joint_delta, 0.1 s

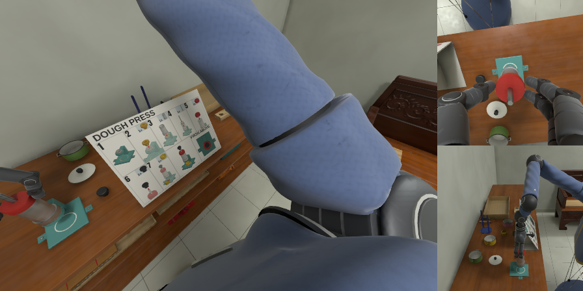R joints 124 -10 -99 100 -69 30 110, 528 323 980, 0 0 -100, -5 100 0, 58, tips 0 -41 177, 15 39 178, -15 40 178. Torso joints 537. Base. Camera 124 -42 1353, 58 -36 -73, -52 -85 0

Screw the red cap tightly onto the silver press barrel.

R520498481503530514283501t500500500i500501500m500500500 B500500500
